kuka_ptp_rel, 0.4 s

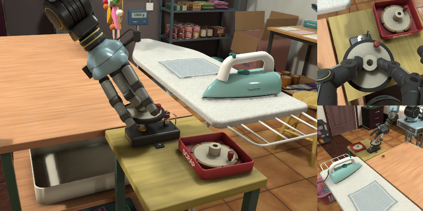R joints -4 20 24 134 -97 30 -147, 630 159 115, 59 -14 -80, -17 -98 4, 20, tips 0 -24 175, 30 95 176, 0 20 177, -30 95 176. Torso joints 483. Camera 497 -562 432, 22 88 -41, 97 -23 4

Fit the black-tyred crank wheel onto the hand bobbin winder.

PTP_REL {A1 0.08, A2 0.97, A3 -0.26, A4 0.07, A5 -2.12, A6 0.17, A7 1.84}
GRIP(6.0)
